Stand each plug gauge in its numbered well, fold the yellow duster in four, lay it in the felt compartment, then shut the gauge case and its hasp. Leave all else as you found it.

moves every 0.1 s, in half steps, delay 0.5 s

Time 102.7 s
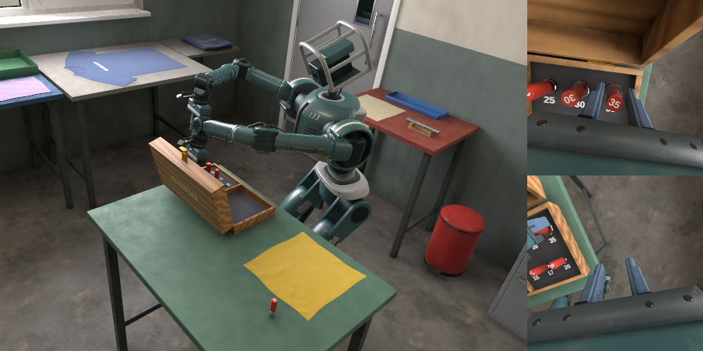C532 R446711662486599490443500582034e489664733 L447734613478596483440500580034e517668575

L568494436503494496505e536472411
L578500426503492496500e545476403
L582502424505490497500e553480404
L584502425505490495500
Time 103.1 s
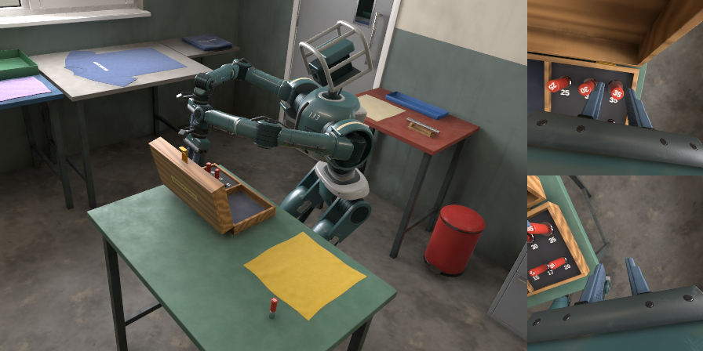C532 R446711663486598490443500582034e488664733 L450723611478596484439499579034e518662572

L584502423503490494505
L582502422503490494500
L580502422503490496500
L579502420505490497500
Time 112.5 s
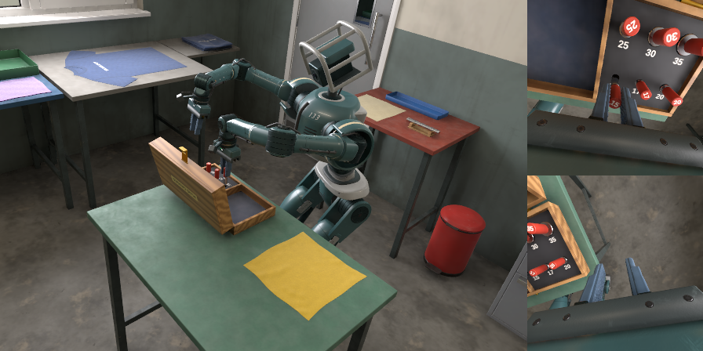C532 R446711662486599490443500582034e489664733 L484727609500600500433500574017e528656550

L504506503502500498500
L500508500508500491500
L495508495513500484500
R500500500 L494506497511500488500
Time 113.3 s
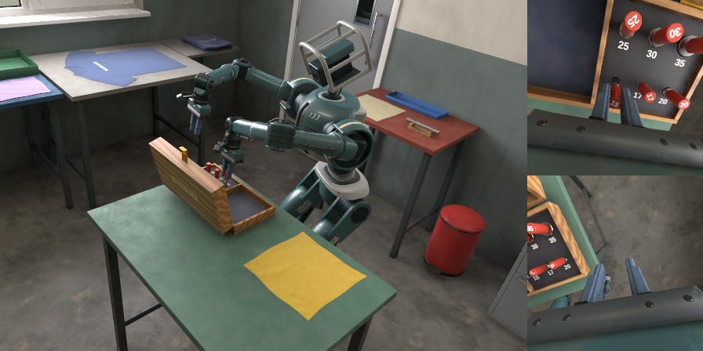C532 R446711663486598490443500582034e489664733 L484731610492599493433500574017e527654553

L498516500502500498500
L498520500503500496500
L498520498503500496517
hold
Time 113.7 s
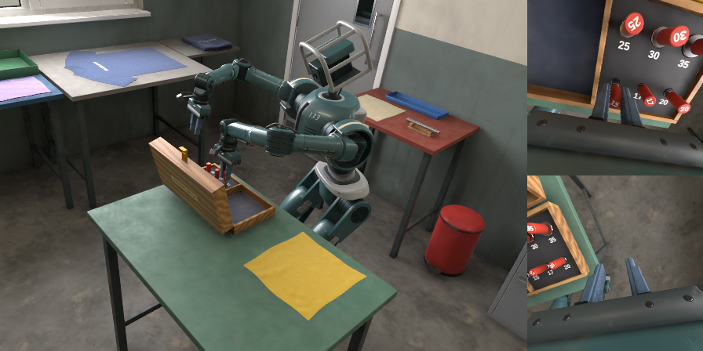C532 R446711663486598490443500582034e489664733 L484732609498600498433500574017e527656551

L500504500
hold
R500500500500502500500 L500498500
R502500498500506500500 L500490500
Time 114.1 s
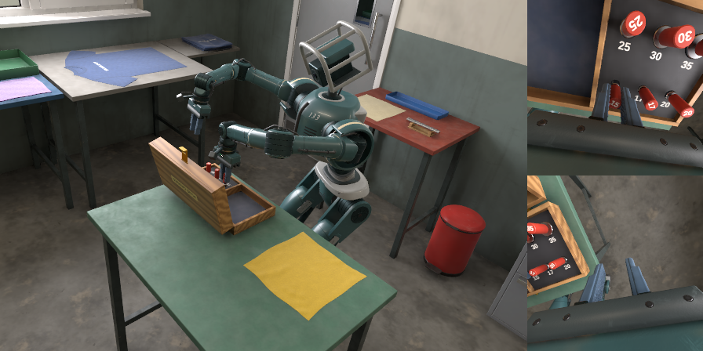C532 R446711663486599490443500582034e489664733 L484735609499600499433500574017e526658551

R505500495500510500503 L500476500
R510500490500516498500 L500454500
R515500487501524496503 L500436498502498498500
R519500485499532496500 L502436488505492497500
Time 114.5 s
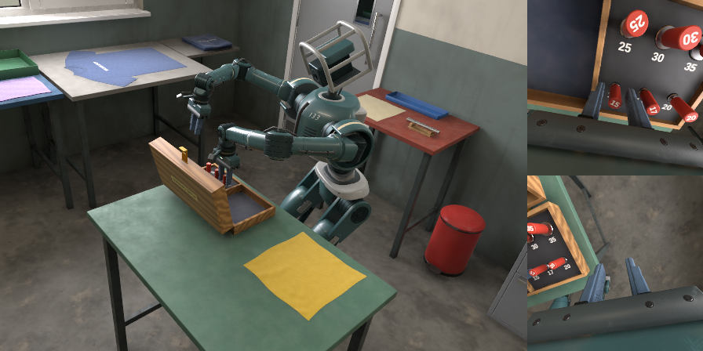C532 R446711663486598490443500582034e489664733 L484736609499600500433500574034e526659551

R521500484499534494500e495486485 L505446474505484497507
R522500480499536494500e493486482 L509460465507476495500
R522500480501536494504 L510470457509470494510
R522500480501536494500 L511478453510466492500
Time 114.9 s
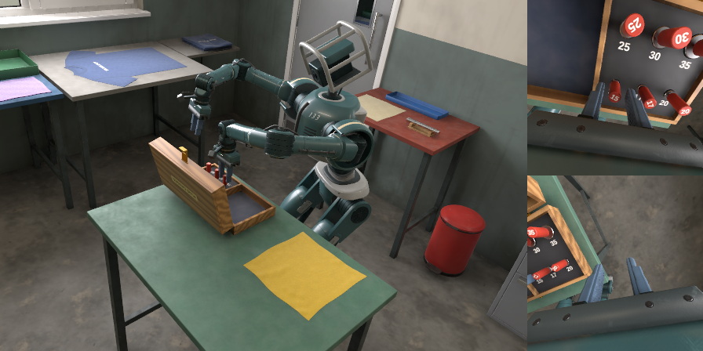C532 R447711661486599491450500586037e488663733 L484731609499600500433500574034e527657550

R522500482499536496500 L509480453510466492503
R522500482499536496500 L509480453511468494500
R522500482499536494505 L509480455511468494500
R520500480499536494500 L510482459509470494500e534494470
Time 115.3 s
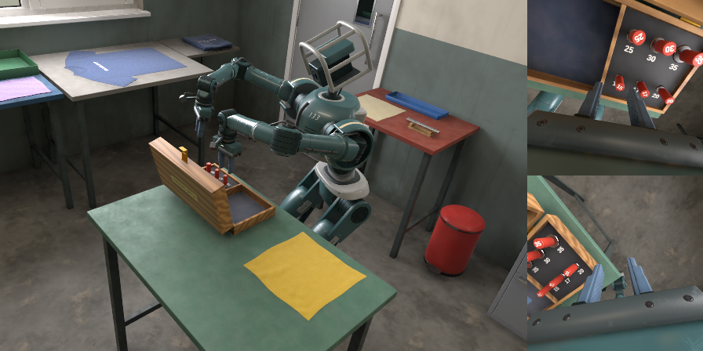C532 R451711658488599494469502595038e487661729 L484720606501600503427499569040e532652545

R522500480499536494500 L507486465507476495500
R522500482499536494500 L505490474505482497500
R522500480501536496500 L503492484503488496500
R522500480501536496500 L502496492
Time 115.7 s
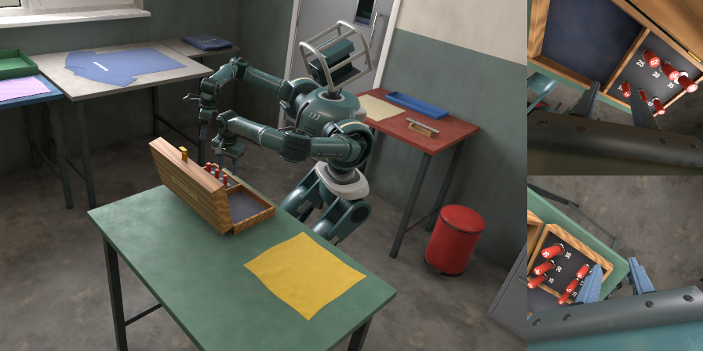C532 R456711654490599497495503600042e485660726 L486715596505599511413499549048e539653536

R522500482499536494500e497488483
R520500483499534494500
R517500485499528496500
R512502488500520498500
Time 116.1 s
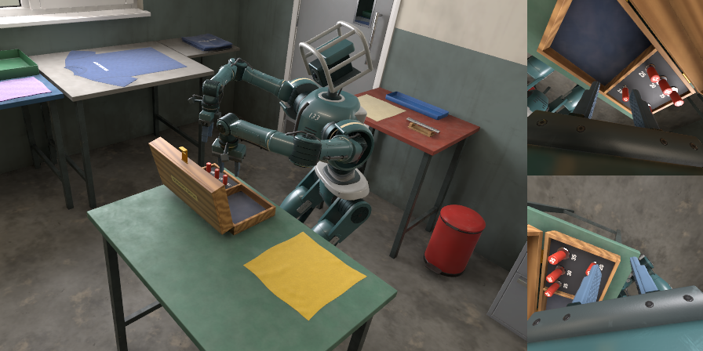C532 R461711650495600499525502597047e484660722 L488711587505598519404499529048e545652531

R508500491500512498500
R505500497500506498500
hold
hold
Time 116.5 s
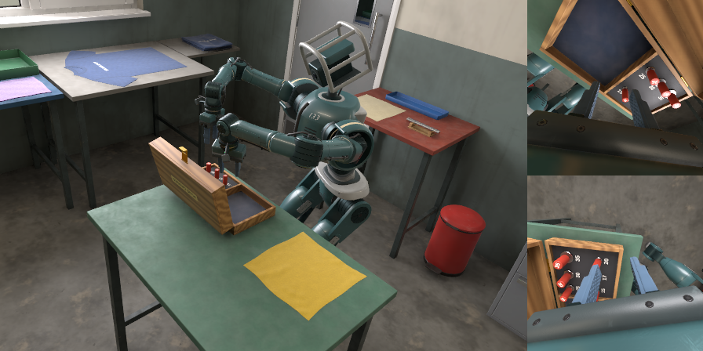C532 R466711646498600500549501587047e483658718 L488711586506598520404500527048e546652530

hold
B500501501
B499504504
B497509508
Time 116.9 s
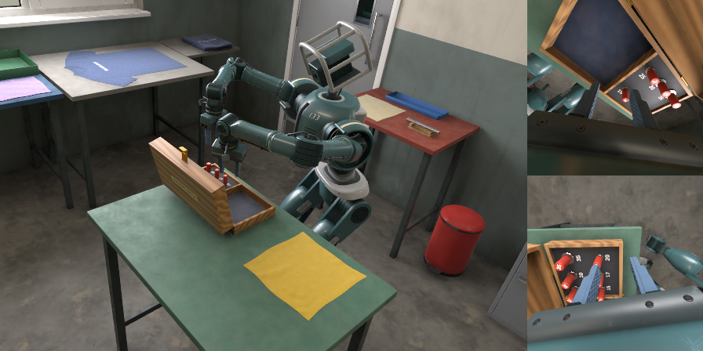C532 R467711644500600500558500581047e483658716 L488711586506598520404500527048e546652530

B496514512
B494518516
B493522520
B492526523
B491530526
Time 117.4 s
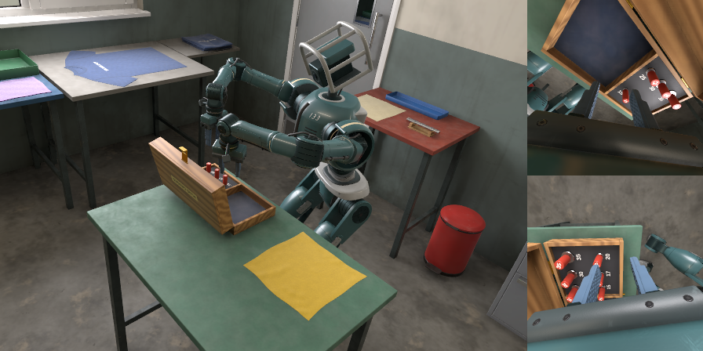C532 R468711643500600500558500581047e483658715 L489711585506598520404500527048e546652529

B489532529
B488534531
B488536532
B488538533
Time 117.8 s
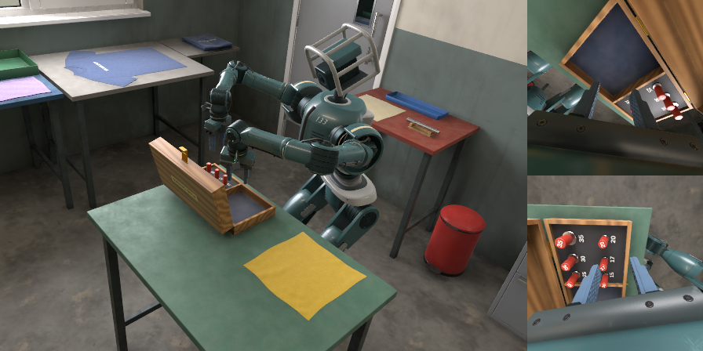C532 R474711629500600500554500584047e484658705 L498711573505598520402500522048e556652522

B488538534
B488538534
B488537533
B488536532
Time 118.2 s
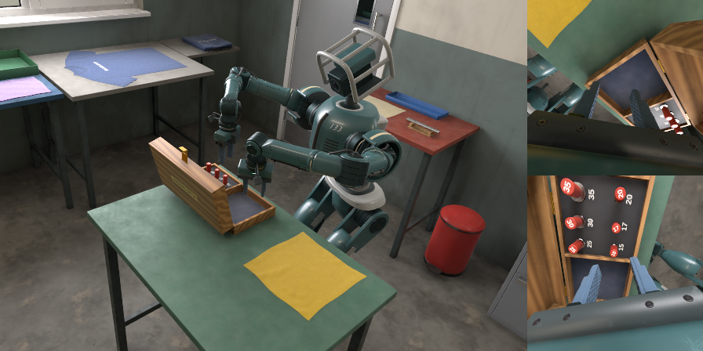C532 R485711608500600500546500589047e488658685 L514711554503598520401500513048e576652509

B489534531
B490531529
B491528526
B492525522
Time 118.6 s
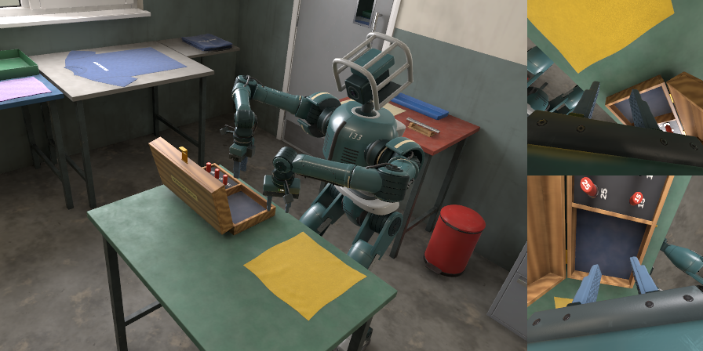C532 R499711585500600500537500593047e495658662 L534711534501598520400500503048e600652495

B493522519
B494518516
B496513512
B498508507
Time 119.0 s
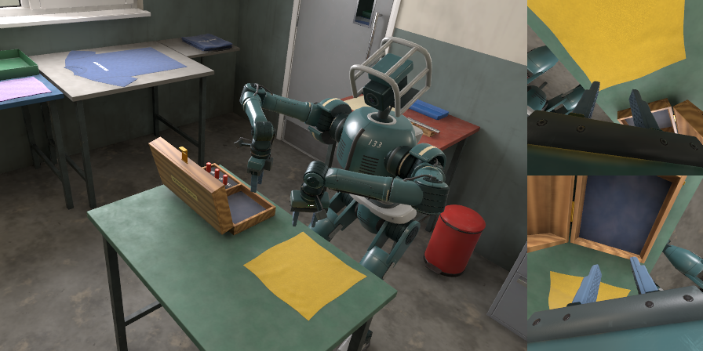C532 R513711568500600501529500596047e504658641 L551711520499598521400500495048e623652485

hold
hold
hold
hold
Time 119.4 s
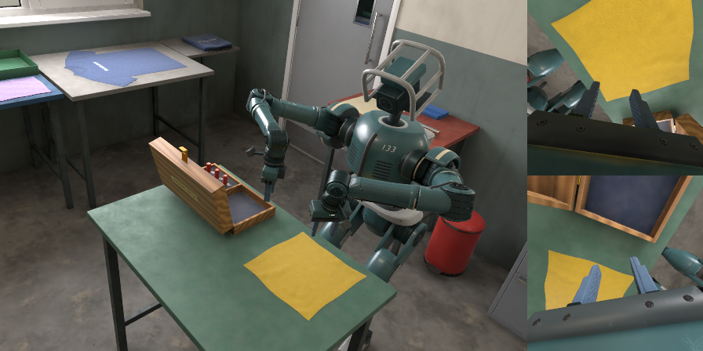C532 R524711555500600501523500597047e510658628 L566711509498598520401500489048e639652479

hold
R503502494500504500500 L503502494500496500500
R506506489500508500500 L504506489500492500500
R512512478500516500500 L510512480500484500500
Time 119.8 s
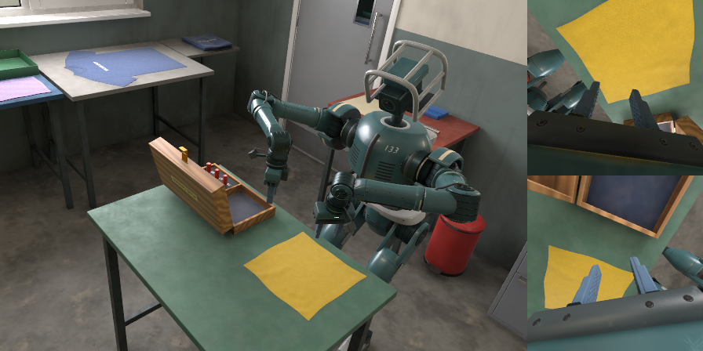C532 R526711553500600500522500597047e512658626 L567711508498598520401500488048e642652478

R518518469500524500500 L514518470500476500500
R522522459500530500500 L517520463500470500500
R525524456500534500500 L521522457500466500500
R525524454498534500500 L521524455500464500500
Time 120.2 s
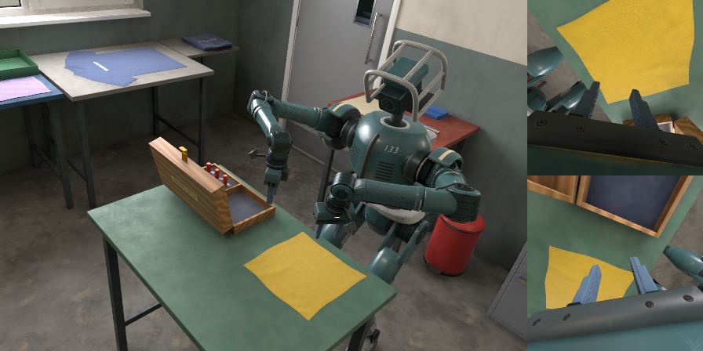C532 R526711553500600500524500597047e512658625 L567711508498598520401500487048e642652478

R525526454498534500500 L521528455500464500500
R526532452498536500500 L519532455500464500500
R527540454500534502500 L521540457500466500500
R524552462500528500500 L517550463500470500500e524514494
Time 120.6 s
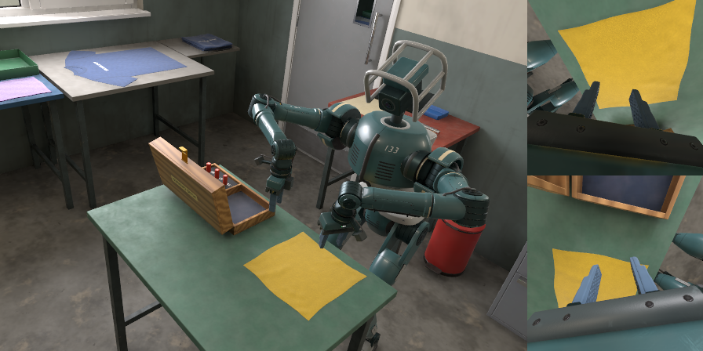C532 R530715545500600501542499591047e513658618 L570715501493598520405500468048e647654476

R516558471498522500500 L514558470500476500500
R507550483498514500500 L508548481500486500500
R503532493 L503532493
R502514498 L500516498
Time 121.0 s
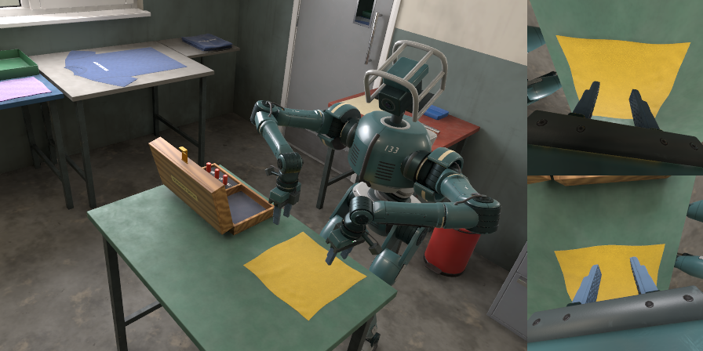C532 R535722535500600500564500577047e515660608 L575721491489598517417500444048e655657474

hold
R500500500500500500500
R500500500
R500502500
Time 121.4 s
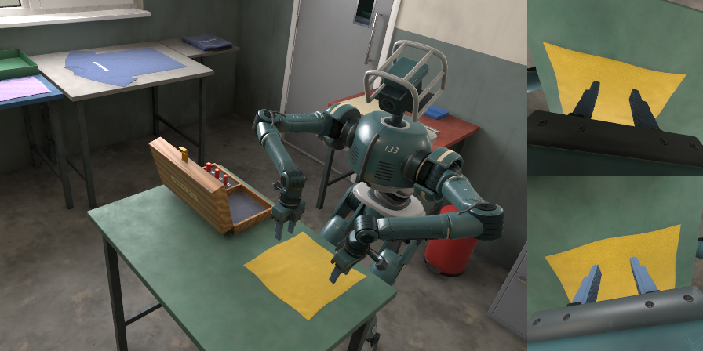C532 R538732530500600500574500567047e517666601 L577732486486598516426500433048e659660473

R500510502 L500508502
R498522502 L498520502
R496540501e501510496 L498540502
R496554499e501520494 L496554499
R498556500 L498556500
R500550500 L498548500
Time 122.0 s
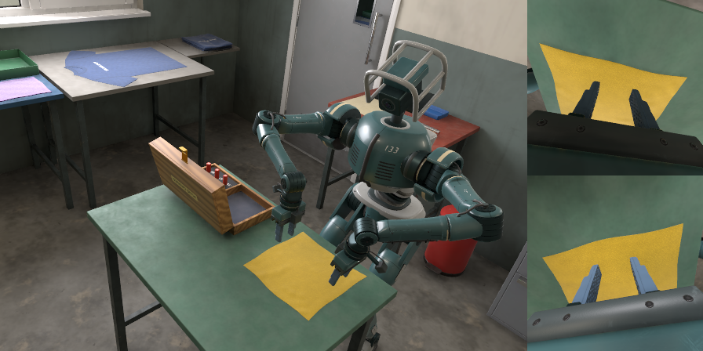C532 R538734530500600500574500567047e518667600 L577733485486598516426500433048e658661473

R500534500 L500534500
R500522500 L500522500
hold
R500516500500500500490 L500510500500498500490
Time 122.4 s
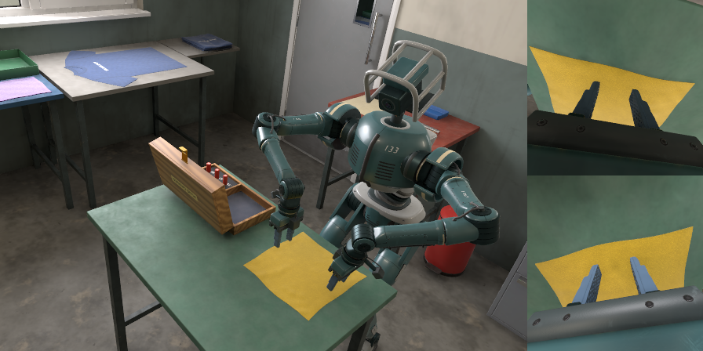C532 R538741530500600500574500567047e518669599 L577741486486598516426500433048e656664473

R500516500500500500490 L500512500500498500490
R500518502500500500490 L500512500500500498490
R498518502500500500490 L500514498500500498490
R498518502500500500490 L500512498500500498490
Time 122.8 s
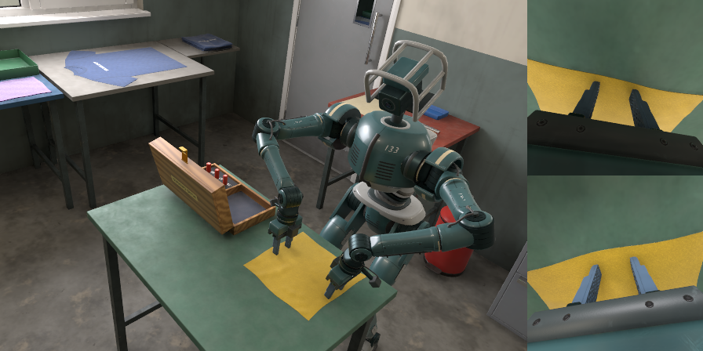C532 R538748530500600500574500567047e518673599 L577747486486598516426500433048e655668472

R496518499500500500490 L502512498500500498490
R498518500500500500490 L502512498500500498490
R498518502500500500491 L502512500500500500491
R498518502500500500492 L502512500500500500492
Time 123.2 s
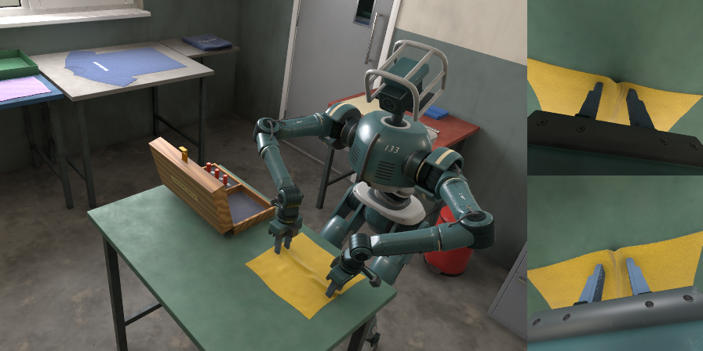C532 R538748530500600500574500567035e518673599 L576747486485598515426499433036e655668472

R498518502500500500494 L502512498502500498494
R498518502502500500495 L502512498502500498495
hold
hold
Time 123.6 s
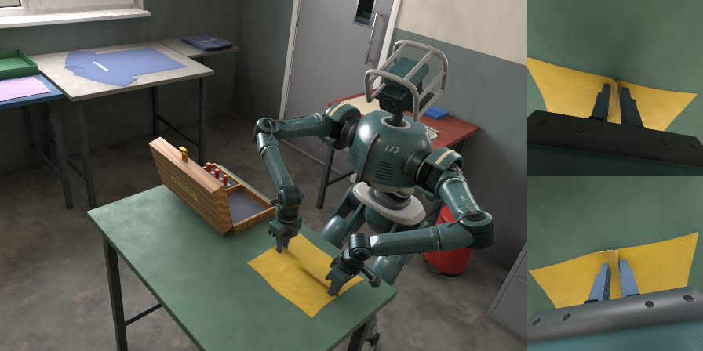C532 R538748530500600500574500567016e518674599 L576747486486598515426499433017e655668472

hold
hold
hold
R497516504 L502510500
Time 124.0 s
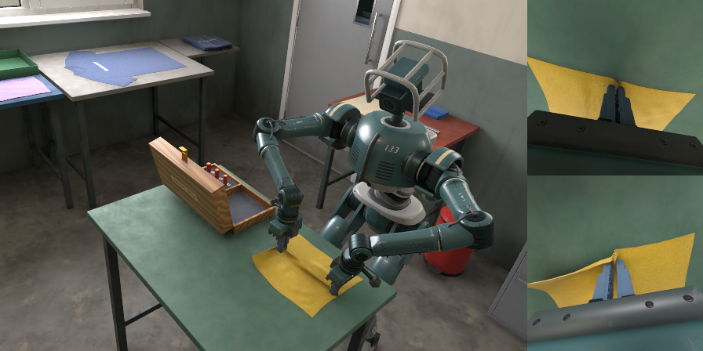C532 R538748530500600499574501567008e518673599 L576747486485598515426499433003e655668472

R499510504 L504506501
R503502507 L506498503
R506488509 L509484506
R508474510 L511470508
R507472507 L509470508e510478502
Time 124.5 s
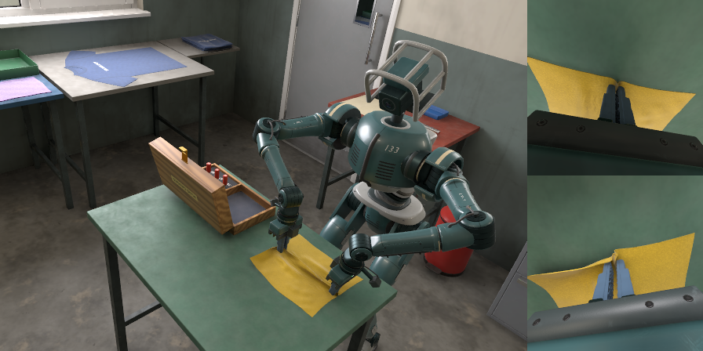C532 R538748530500600500574501567008e518673598 L576747486485598515426499433003e655668472

R505480507 L505480505
R502490502 L502490502
hold
hold
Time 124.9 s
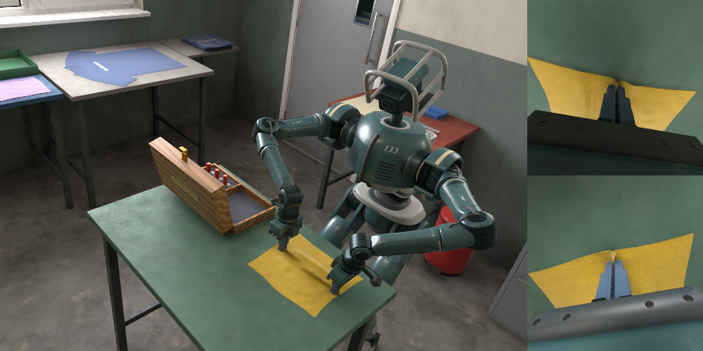C532 R539747531500600500574500567003e518673599 L577746487486598516426500433003e656667472

hold
R505490505 L504490503
R510478510 L511478508
R517456516 L517456516
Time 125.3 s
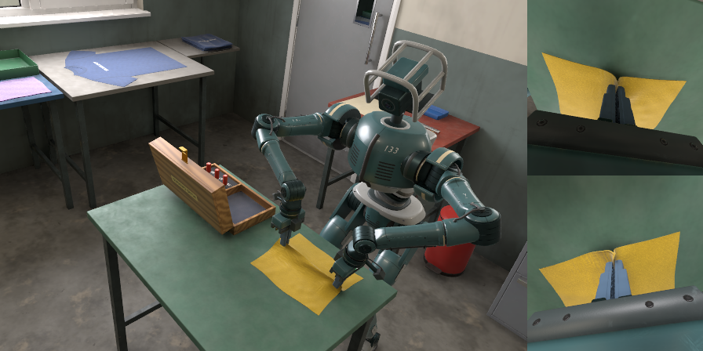C532 R540743532500600500574500567003e517670601 L579742488486598516426500433003e658664473

R522440523 L524440523
R524426525 L526426523
R522422523 L524420521
R519418518e503452517 L519418518
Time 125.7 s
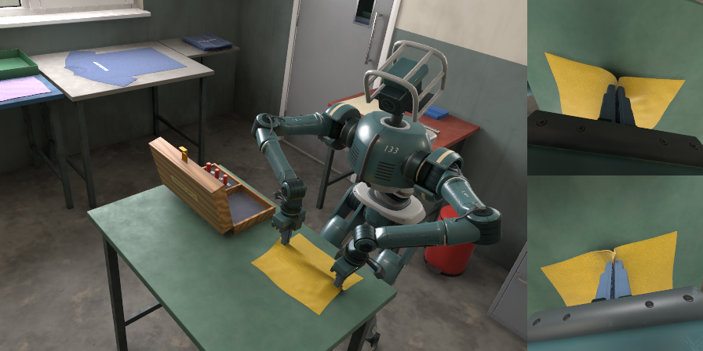C532 R540741532500600500574500567003e517670601 L579740488486598516426500433003e658664473

R516420513 L516420513
R512430511 L510432510
R507450507 L505448505e507476507
R498480500 L498478498
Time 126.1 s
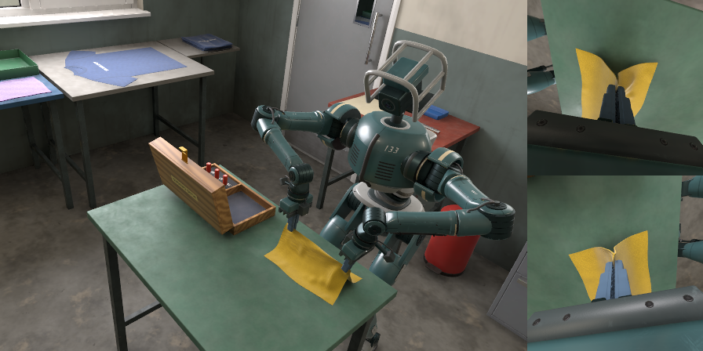C532 R545728537500600500574500567003e516664604 L584727493485598515426500432003e665659473

R490508490 L491508492
R483534482 L483536484
R476548477 L476550477
R470554474 L471552472
